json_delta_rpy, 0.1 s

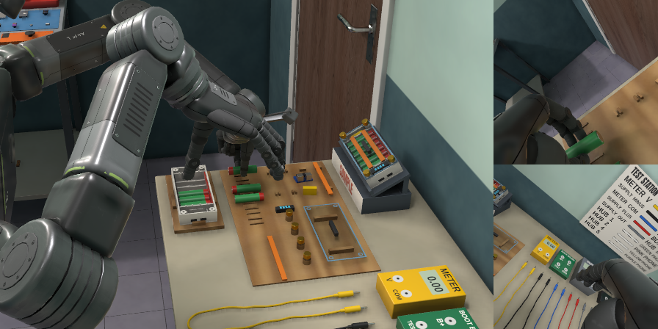R 435 -229 358, 0 0 -100, 100 0 0, 96, tips 15 -12 123, 21 106 124, 4 106 125, -13 107 122, -28 104 102. L 546 274 42, 0 0 -100, -5 -100 -1, 14, tips 15 -33 124, 24 -61 125, 6 -62 125, -10 -41 57, -21 -41 52. Base. Camera 300 -1028 856, 16 84 -52, 98 -19 0

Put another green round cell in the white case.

{"right": {"position": {"x": -0.2, "y": -0.3, "z": 0.0}}, "left": {"position": {"x": -5.4, "y": -1.7, "z": 5.5}, "rotation": {"roll": 0.6, "pitch": -0.1, "yaw": -7.7}, "grip": 0.00, "thumb": {"thumb_x": -0.1, "thumb_y": 2.1, "thumb_z": 0.7}, "middle": {"middle_x": 0.0, "middle_y": -0.9, "middle_z": 0.5}, "ring": {"ring_x": -0.4, "ring_y": -1.3, "ring_z": -1.0}}}
